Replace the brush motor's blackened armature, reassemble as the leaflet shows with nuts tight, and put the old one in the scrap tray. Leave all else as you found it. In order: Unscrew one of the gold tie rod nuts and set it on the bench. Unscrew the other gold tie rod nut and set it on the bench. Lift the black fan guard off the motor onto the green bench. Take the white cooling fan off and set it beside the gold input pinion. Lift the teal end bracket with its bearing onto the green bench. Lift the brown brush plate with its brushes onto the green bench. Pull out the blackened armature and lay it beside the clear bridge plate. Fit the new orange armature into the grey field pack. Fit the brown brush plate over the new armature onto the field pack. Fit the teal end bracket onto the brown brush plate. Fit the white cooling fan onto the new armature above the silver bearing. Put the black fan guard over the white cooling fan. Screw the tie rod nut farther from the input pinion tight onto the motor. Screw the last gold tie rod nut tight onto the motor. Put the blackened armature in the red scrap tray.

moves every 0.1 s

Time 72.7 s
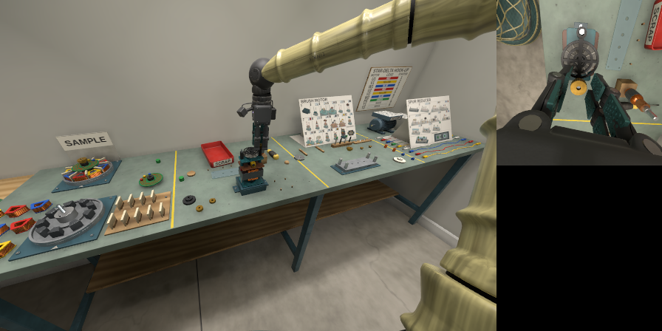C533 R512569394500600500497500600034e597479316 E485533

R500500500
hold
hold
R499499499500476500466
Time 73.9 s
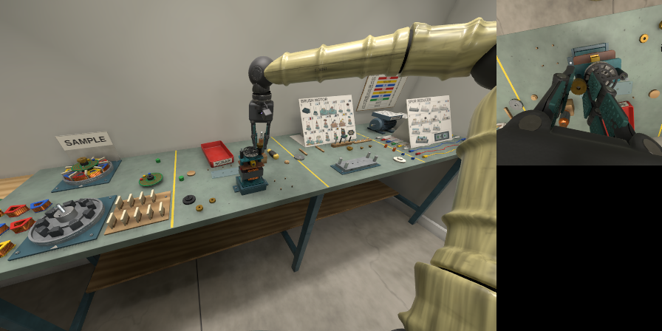C533 R512568394501600500401501511024e612499330 E485533

R499501501500446500500
R498502501500446500500
R498502501500445500500
R497502501500446500500
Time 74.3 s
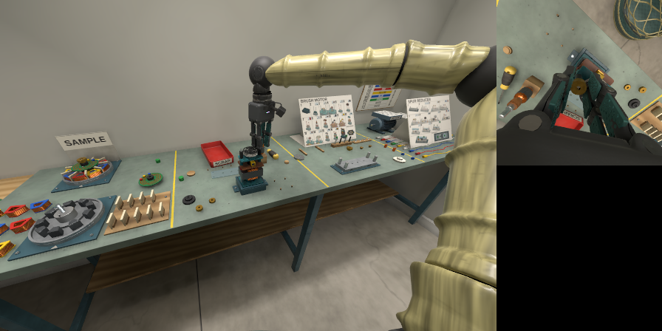C533 R512568394501600500424501434024e616508335 E485533

R497502501500448500500
R497502500500449500500
R496502500500448500500
R496502500499448500500
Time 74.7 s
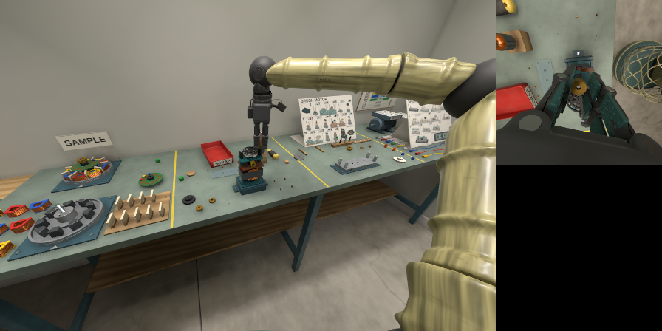C533 R512568394502600500505500400024e618515339 E485533

R496502500499448501500
R497502500499448501500
R497502499499448501500e503518510
R496502499500448500500
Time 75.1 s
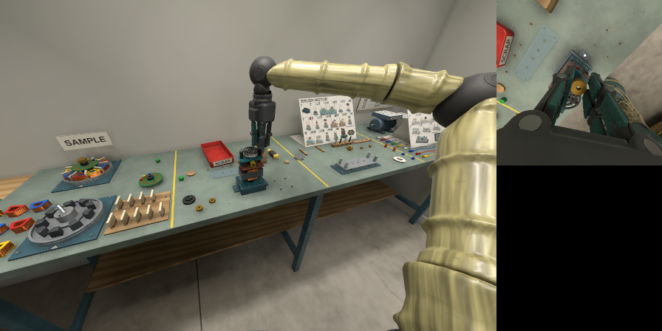C533 R512568395501600500567499426024e619521342 E485533

R497502498500448500500
R497502498499448500500
R497502498499448500500
R497501498499448500500
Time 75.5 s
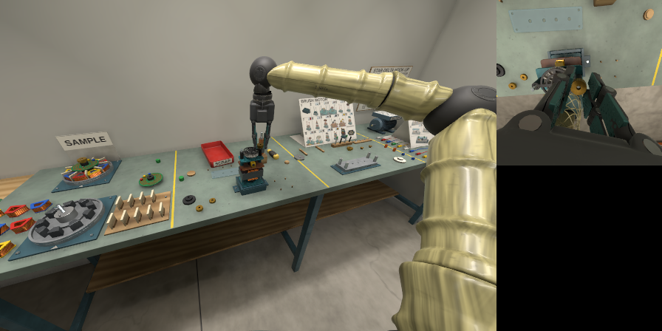C533 R512568395500600500600499506024e620527345 E485533

R498501498499448500500
R498501498500456500500
R499501498500476500500e500508504
hold
